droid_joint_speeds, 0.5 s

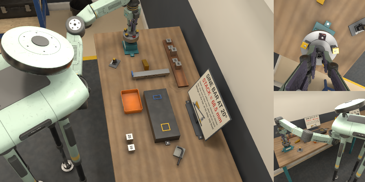R joints -61 117 90 67 65 100 -98, 764 249 170, 0 0 -100, -100 0 0, 14. Torso joints 606. Base. Camera -77 -749 1329, 40 43 -81, 78 -62 6

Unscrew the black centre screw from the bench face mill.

[0.00, 0.00, 0.00, 0.00, 0.00, 0.00, -1.66, 0.76, 0.000, 0.000, 0.000, 0.000]
